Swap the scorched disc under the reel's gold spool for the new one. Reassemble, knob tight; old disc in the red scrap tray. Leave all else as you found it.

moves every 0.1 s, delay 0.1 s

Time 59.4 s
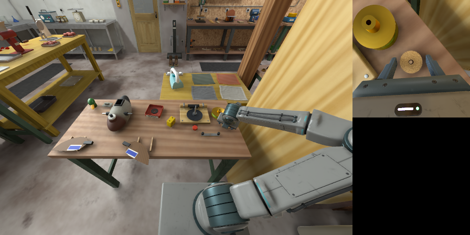C546 R580646370526588539583500444068e614559280

hold
hold
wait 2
R501488499
R501474499e495493497
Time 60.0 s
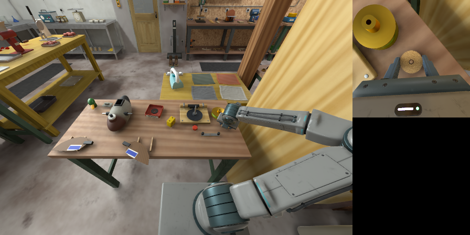C546 R580646370526588539583500444051e614559280

R500461499e493489492
R498455500e492488493
R491453503500498500500
R482456508500495500500
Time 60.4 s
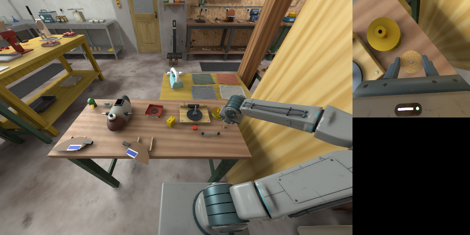C546 R579629371526588539583500445051e610552273

R469466515500492500500
R459478520500489501500
R451489523500488500500e488501545
R448497524500487500500
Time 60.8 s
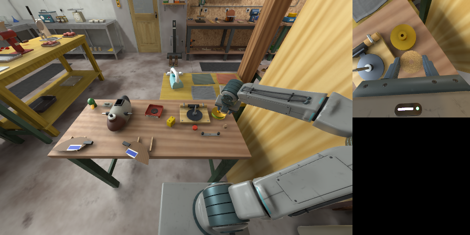C546 R568618376522588542588500453051e606549278

R446501525500487500500
R447501525501487500500
R450500523501487500500e481508547
R455502520501488501500e483511544
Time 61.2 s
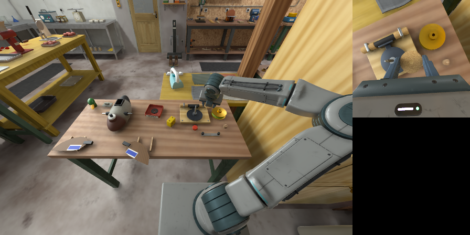C546 R544617388514588545596499472051e597549299

R469508514500492501500e488512535
R483513507500496500500
R494511501500498500500
hold
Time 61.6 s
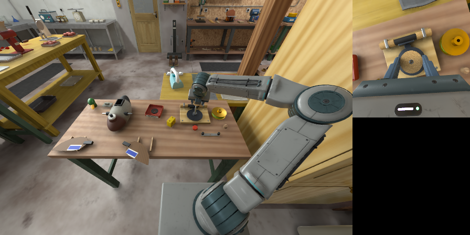C546 R532620393509588546598499482051e594552307

hold
hold
hold
hold
R500505498
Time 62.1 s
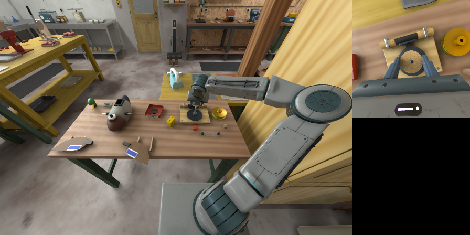C546 R532621393508588546598500483051e594552307

R499510498
R500514498
R500515499
R501515499
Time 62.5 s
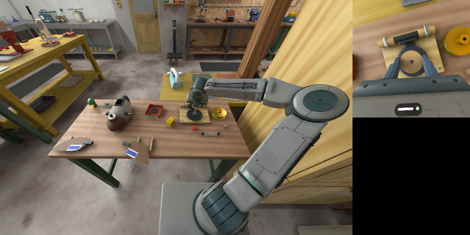C546 R532625393508588546598500483051e594553308

R500516499
R500518498e501513514
R500521499e501515516
R500522499e501514515
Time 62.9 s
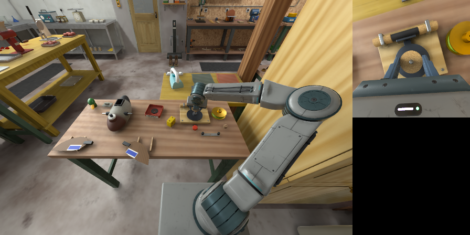C546 R532632393508588546598500482051e594556311

R500522499e500513515
R500516499
R500511499
hold
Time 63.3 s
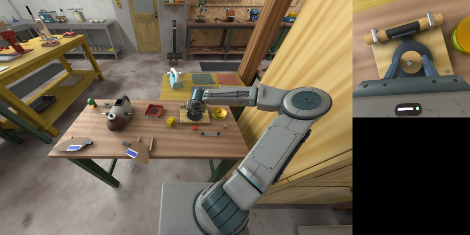C546 R532639393508588546598500483051e594558314

hold
hold
R500500499500500500517
hold
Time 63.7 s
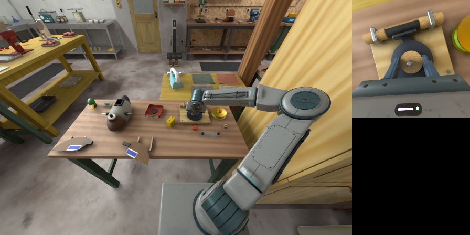C546 R532640393508588546598500482051e594558314

hold
hold
R501499498
R501489498
R501475499
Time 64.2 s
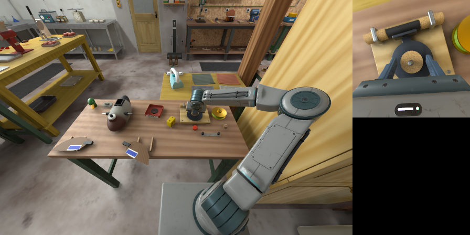C546 R532638393508588546598500483068e594558313

R501460499e498491492
R503451499501501500484e499491490
R514454500501503500500
R527463502501505500500
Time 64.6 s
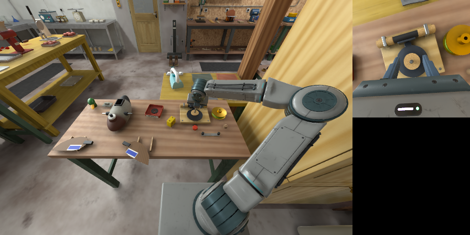C546 R534621393509588547598500481052e594552307

R542479504500508500500
R553492505501511500500e514505490
R559500505501512500500e516509491
R559502505501512500500e514510493
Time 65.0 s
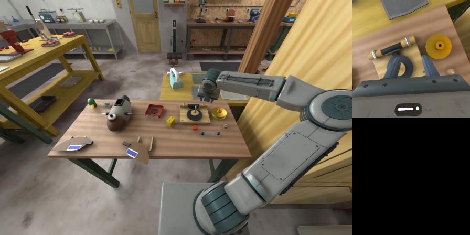C546 R550615395515588546595500470052e598551300

R556507505501511500500e512510496
R551515504501511500500e511512501
R538529502500508500500e510516508
R523539501500505499500e509518514
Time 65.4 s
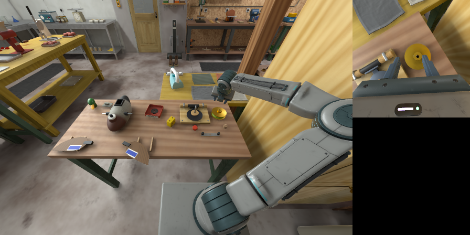C546 R573621398522587544589501454052e605555295

R508538500e506517517
R502529499e503514516
R500516498
hold
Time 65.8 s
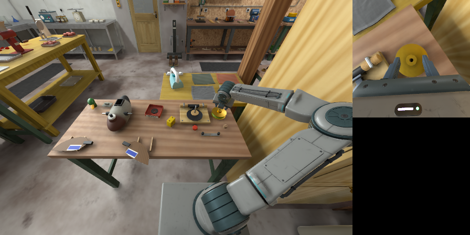C546 R575633398523587543588500453052e607559297

hold
hold
R501509501500500500494
R502516502
R502518502
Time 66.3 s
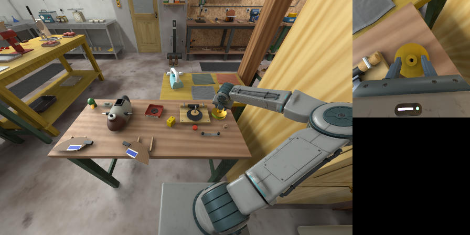C546 R576636399523587543588500453046e607560299

R502513500
R500507499
hold
R500501498
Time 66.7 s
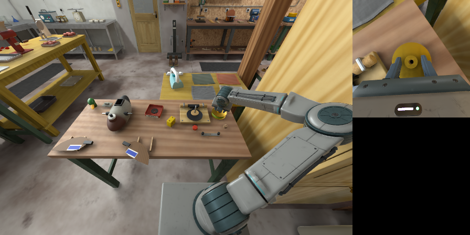C546 R576640399523587543588500453046e607561300

R500501498500500501460
R501500499500500501460
R501500499501500500472
hold
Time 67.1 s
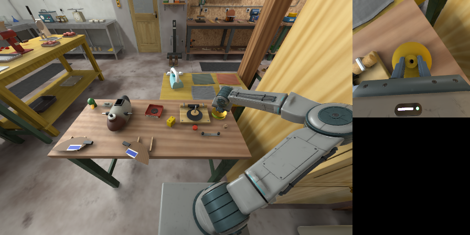C546 R576640399523587543588500453028e608562300

hold
hold
R500488499e500503506
R501475499e498498502
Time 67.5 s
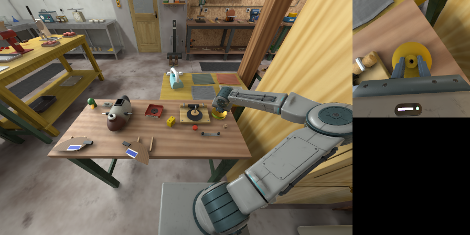C546 R576640399523587543588500453028e608561300

R501462499e495492498
R501456498e492489497
R498452498500499500500e490488498
R494453498e490489500
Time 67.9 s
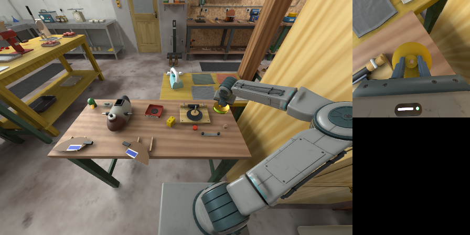C546 R576622399523587544588500453028e606556295

R482458496500496500500
R469465495500493500500
R456478493501491500500
R448489492501490500500e487496518
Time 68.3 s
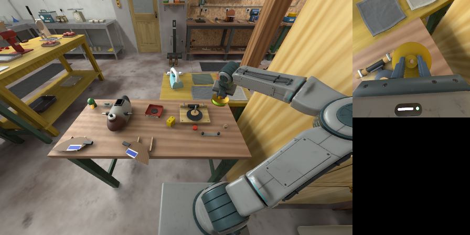C546 R564607397519587545592500461028e600550294

R444497491500489500500e487500522
R444499491500488500500
R447501491500489500500
R452501492500490501500
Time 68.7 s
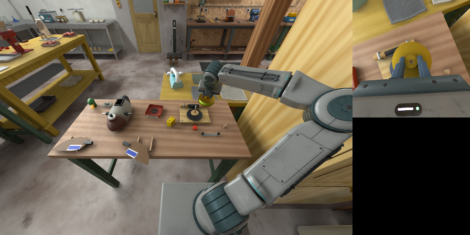C546 R542607394512587548597499476028e595547299

R467507494500493501500
R482513496500496501500e496508519
R494511497
hold
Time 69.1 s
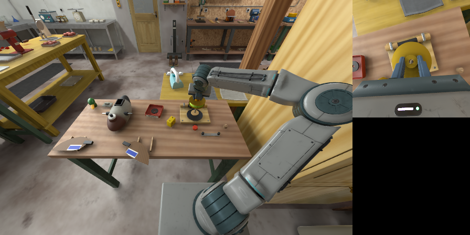C546 R532611393508587548598500482028e593548303

hold
hold
R501506498
R501512498
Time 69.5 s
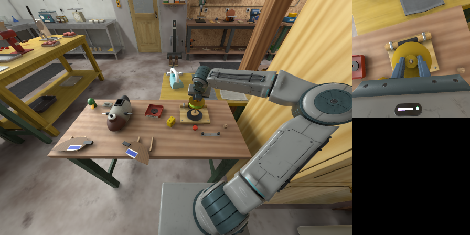C546 R532611393508587548598501482028e593548303

R500516498
R500516499
R501518499
R501520498
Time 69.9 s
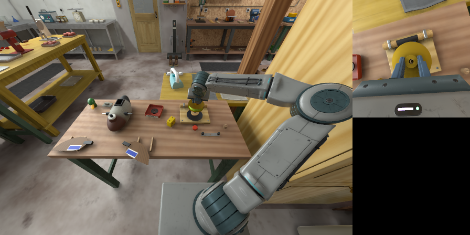C546 R532617393508587548598500482028e593549305

R500522498e501512515
R500523498e501513517
R500519499e501512515
R501513499
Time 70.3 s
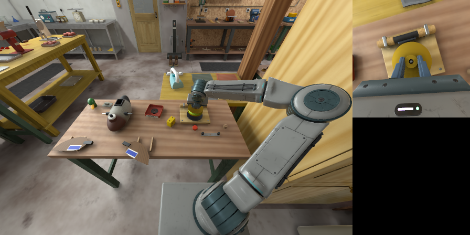C546 R532626393508587548598500482028e593552307

hold
R500502498
hold
hold
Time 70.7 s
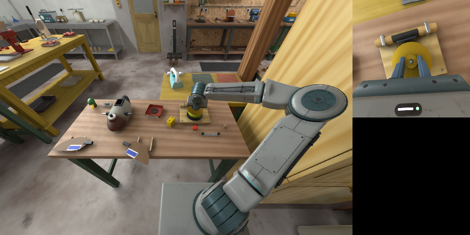C546 R532629393508587548598500482028e593553309

R501500499500500500519
hold
hold
hold
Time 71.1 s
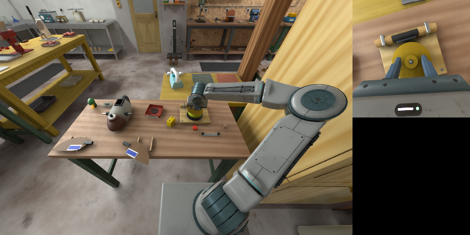C546 R532629393508587548598500482047e593553309

R500498498
R500489498
R501478498500500500489
R504470495499504501500
R507470490498509503500e498494494
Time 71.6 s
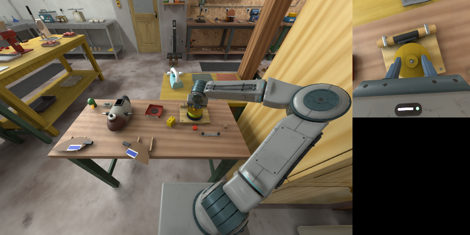C546 R532624392508587548598500482036e593551307

R510479483496516505500e499495494
R513490477494522507500
R515498474493525508500
R515500473493526508500
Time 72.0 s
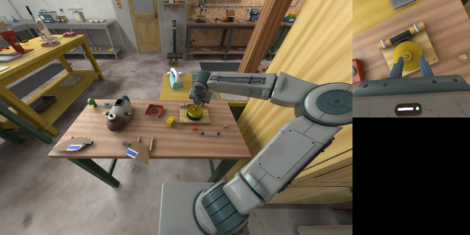C546 R535616387512590541593505463036e593547301

R516501472493526509500
R515501472493527509500
R515501472493527508500e503499493
R514501472493526508500
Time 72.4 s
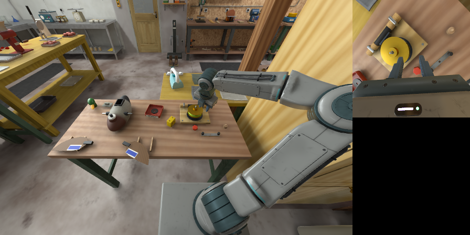C546 R542616376514595528571510431036e593543294

R514502472493526509500
R515502472492526509500
R514505472492526508500
R513510473493526508500
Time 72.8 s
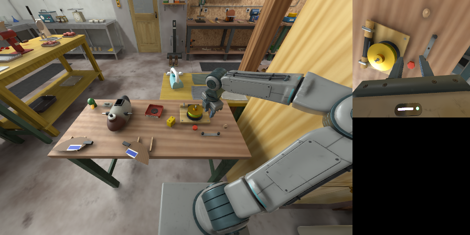C546 R548616364509599511535507407036e595541284

R512519474494524508500
R511529477494521507500
R507538485496514505500
R504542493498507502500
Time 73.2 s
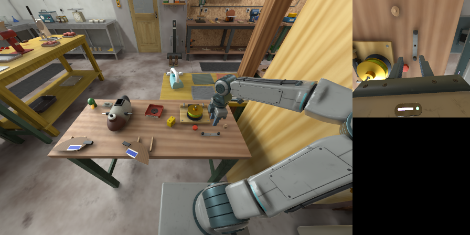C546 R552623356502600502506502400036e597541280

R501537497e507513524
R500527498500500500500e506512523
R500515498e503508517
hold
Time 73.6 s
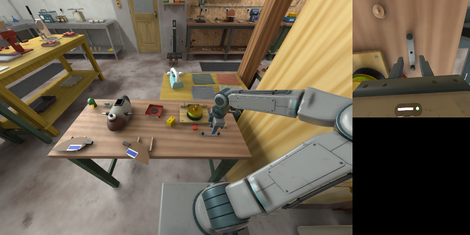C546 R553638354500600500500500400036e600545284

hold
hold
R501508499500500500494
R502516499
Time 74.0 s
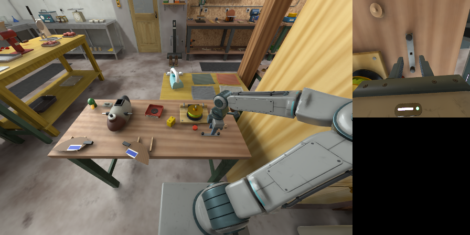C546 R553639354500600500500500400036e599545285

R501519499500499500500
R501517499
R500514499
R501510499
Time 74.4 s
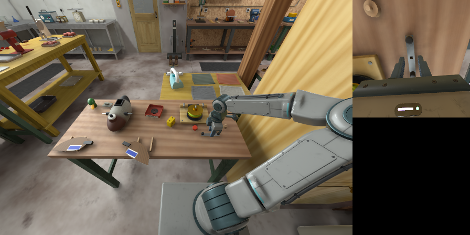C546 R553646354500600500501500400030e600547288

R500505499
R501502498
hold
R501500499500500500470
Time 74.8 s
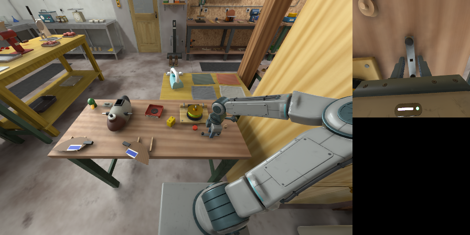C546 R553649354500600500500500400030e600547290

R500500499
hold
hold
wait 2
R501488499
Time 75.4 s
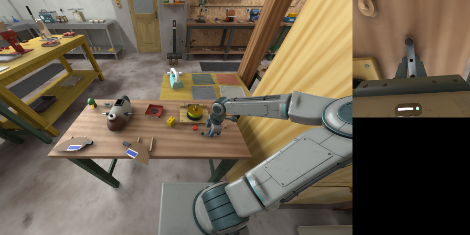C546 R553648354500600500500500400017e600547290

R501475499
R501463498e499496490
R501457499
R500454501500500501500
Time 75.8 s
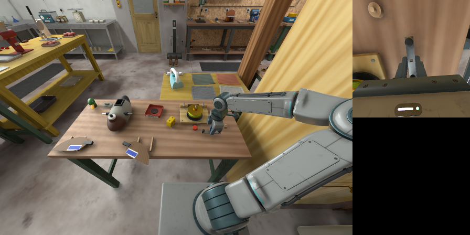C546 R553640354501600500501500400017e599545285

R497454504
R491459514
R486466526
R480480538
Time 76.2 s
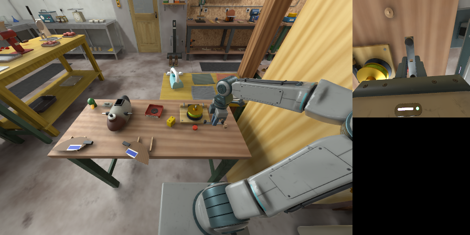C546 R551621357500600500500500400017e596541281

R476491544e483510557
R474498547500501500500e482516562
R473501547e480519561
R475502544e479521556
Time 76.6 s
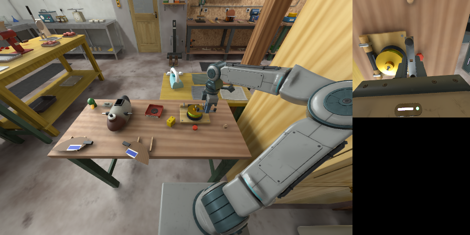C546 R541615376500600499500499400017e587544303

R478503539e480521550
R485509527e485519538
R492514514e492516526
R498511504
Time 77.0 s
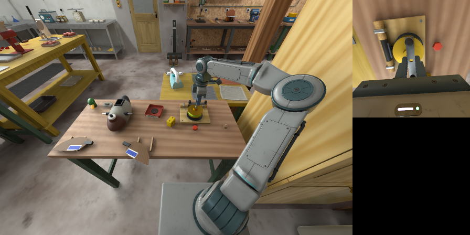C547 R532618391500600499500499400017e582550316

hold
hold
hold
R500505498
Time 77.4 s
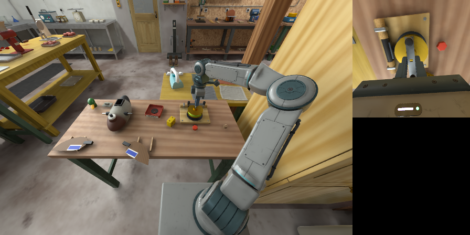C546 R532619392500600500500500400017e582550317

R500510498
R500513498
R501512498
R501510498
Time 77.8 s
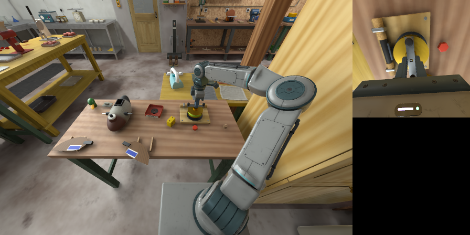C546 R532623391500600500500500400017e582551317

R501508499
R500505499
hold
R500502498500500500500
hold
R500502498500500500515
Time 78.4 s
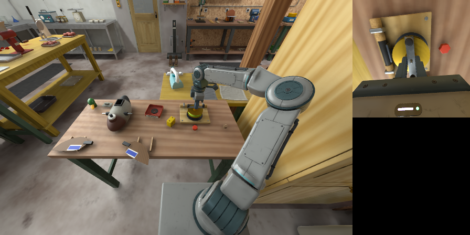C546 R532626392500600500500500400017e583552318

hold
hold
R501500499
R501498499
R501489499
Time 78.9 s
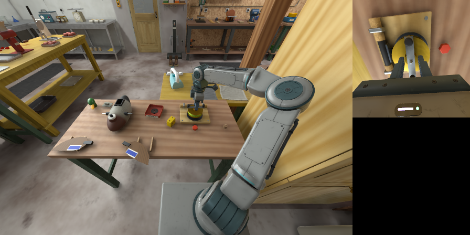C546 R532626391500600500500500400032e583552318

R501478497500499500518
R500473493500493500500e499500501
R500476488500486500500
R500486482500479500500
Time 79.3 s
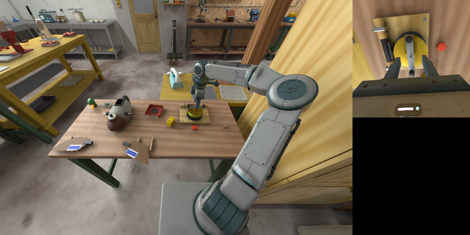C546 R532618390500600500506500400050e583549315

R499494477501474500500
R498498474501472500500
R499499474500471500500e514509498
R499501475500471500500e515512501
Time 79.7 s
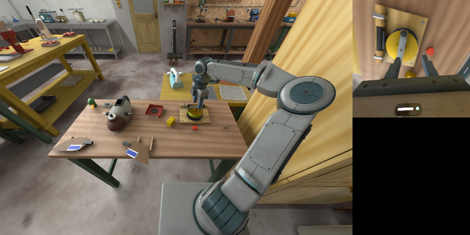C546 R531615383500600501536500407050e586548311

R499503475500471501500
R499506475500471500500
R498510474500471500500
R498519476500472500500
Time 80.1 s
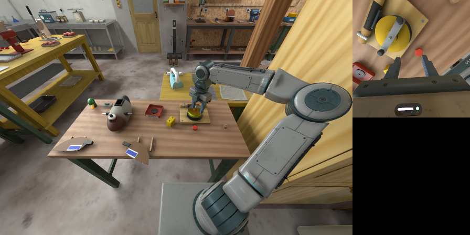C546 R531616373500600500571500429050e593551307

R499528478500475500500
R500537484500483500500e512524514
R499541491500491500500
R499537496
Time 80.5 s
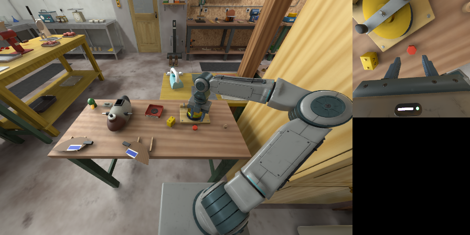C546 R530626365500600500591500457050e599557307

R500528498500499500500
R501516498
R501506499
hold
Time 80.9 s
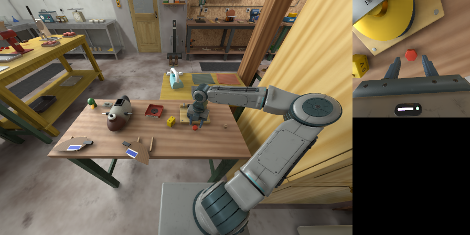C546 R530638364501600500592500460050e600561311

hold
R500507499500500501496
R500513499
R501516499
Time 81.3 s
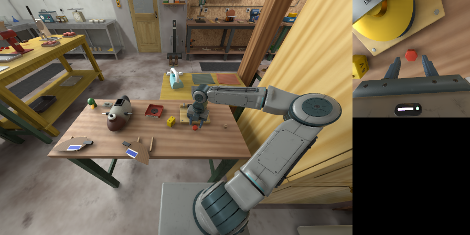C546 R530639364500600500592500460046e600562311

R501514499500501500500
R500512499
R500509499
R501505499
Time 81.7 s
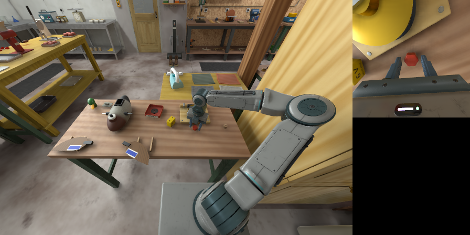C546 R530645364500600500591500460046e601564313

hold
hold
R500500499500500500460
R500500499500500500460
